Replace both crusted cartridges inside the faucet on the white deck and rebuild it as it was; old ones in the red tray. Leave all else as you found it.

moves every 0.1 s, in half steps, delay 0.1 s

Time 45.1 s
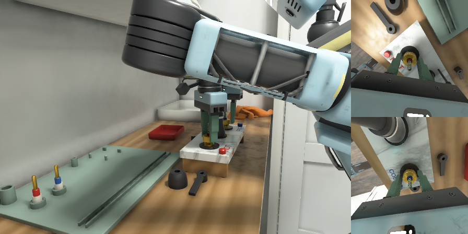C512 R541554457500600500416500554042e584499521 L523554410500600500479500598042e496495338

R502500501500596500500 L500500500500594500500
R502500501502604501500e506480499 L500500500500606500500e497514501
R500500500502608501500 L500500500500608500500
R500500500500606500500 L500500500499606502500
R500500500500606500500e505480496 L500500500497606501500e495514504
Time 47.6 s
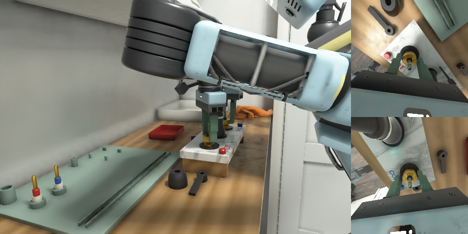C512 R541553457500600500431500572042e585499521 L523554410500600500503500600042e495495338

R500500500500606500500 L500500500498604499500
R500500500500608500500e504482498 L500500500500608500500e496520499
R500500500500606500500 L500500500500606500500
R502500501502606501500 L500500500499606502500e498510503
R502500501502608501500 L500502500497608501500
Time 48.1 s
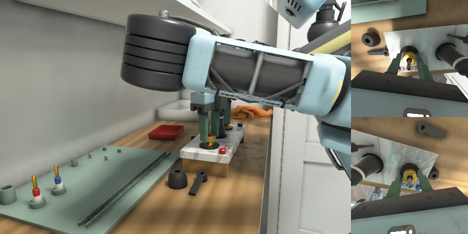C512 R542553457500600500523500597042e586494520 L523554410500600500585500553042e494499339

R500500500500608500500e505480496 L500500500498608499500
R500500500500606500500 L500500500498606499500
R500500500500598500500 L500500500500598500500e497514501
R500500500500564500500 L500500500500564500500
R500500500
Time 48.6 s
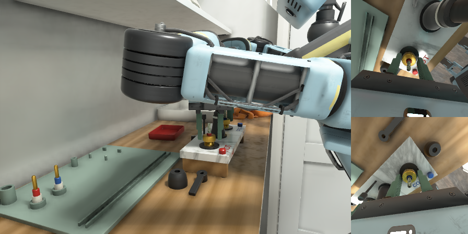C512 R542553457500600500584500555042e587490519 L523554410500600500598500480042e494503339

L500500500500504500500
hold
R500500500500496500484 L500500500500496500484
R500500500500478500500 L500500500500478500500
R500500500500456500500 L500500500500456500500
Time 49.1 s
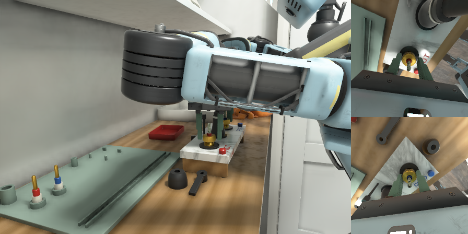C512 R541553457500600500581500559034e586490519 L523554410500600500599500484034e494503339

R500500500500428500500e499508502 L501500498500428500500e502484501
R500500500500406500500 L501500498500404500500
R500500500500394500500 L503500499502394501500
R500500500498392499490e497516505 L503500499502392501500e505482496
R500500500498392499500 L503500499502392501500
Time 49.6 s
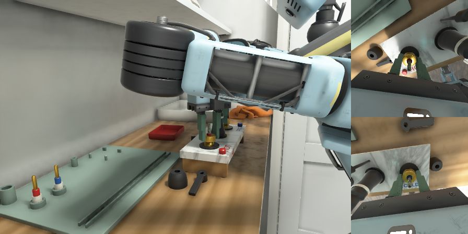C512 R542553457500600500510500599034e586494520 L523554410500600500578500563034e494500339

R498500499498394499500 L503500499501394498500e506480502
R498500499498394499500 L503500499501392498500
R499500497497394501500e499514504 L503500499501394498500
R499500497497394501500 L503500499503394499500
R499500497498404499510 L502500501503404499510e506482499
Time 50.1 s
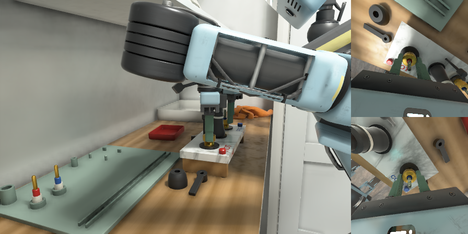C512 R542553458500600501423499564034e585498521 L523554410500600499491501600034e495495338

R499500497498458499508 L502500501503458499508
R499500497498520499500 L502500501501520498500
R500500500500570500500 L500500500500568500500
R500500500500596500500e506482499 L500500500500594500500
R502500501500604500500 L500500500500604500500e497514501
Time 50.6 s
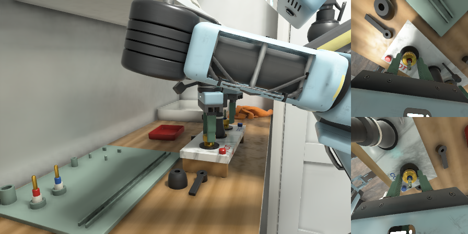C512 R541553457500600500439500579042e585498520 L523554410500600500512500599042e495496338

R500498500500606500500 L500500500498608499500
R500500500502608501500 L500500500497608501500
R500500500502608501500e505482496 L500500500499608502500e493514503
R500500500500606500500 L500500500500606500500
R500500500500606500500 L500500500498606499500
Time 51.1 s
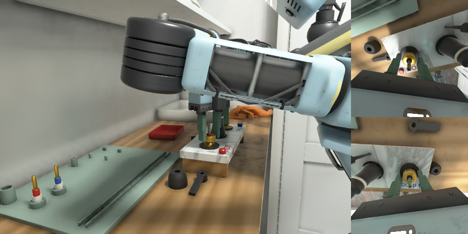C512 R541553457500600500542500591042e586493520 L523554410500600500594500535042e494500339

R500502500502606501500e505478496 L500502500498606499500e498514503
R500500500502596501484 L500500500500596500484
R501498498500542500500 L501500498500542500500
R500500500500480500500 L500500500500480500500
R500500500498430499500 L502500501500436500500
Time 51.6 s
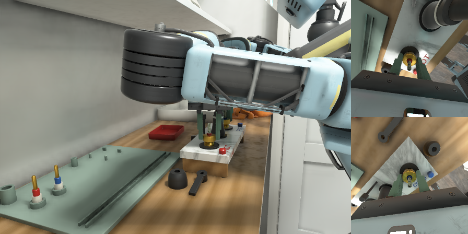C512 R541553457500600501575499566034e586491519 L523554410500600500600500493034e494503339

R500500500498404499500e499514504 L502500501500416500500e502482501
R500500500498396499500 L502500501500410500500
R500500500499392502490 L502500501502406501500
R500500500497392501500e497518505 L502500501502406501500e505484496
R501500498498392499500 L502500501502406501500
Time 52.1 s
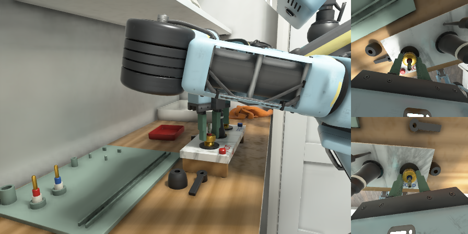C512 R541553457500600501490499600034e586495520 L523554410500600500572500569034e494499339

R501500498498396499500 L502500501500408500500
R501498498498394499500e498516503 L502500501501408498500e504484498
R501496498498394499500 L502498501503410499500
R500496500498398499500 L502494501502414501500
R500496500498436499500 L502494501500444500500
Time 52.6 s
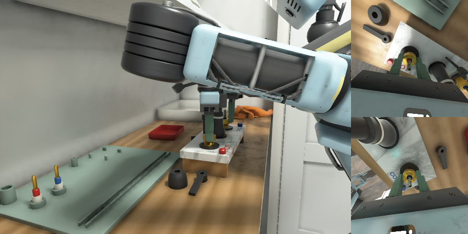C512 R541553457500600500410500543034e585500521 L523553410500600500492500600034e495495338

R500498500500476500500
hold
hold
R500472500e504480498 L500472500
R500444500e508464496 L500444500
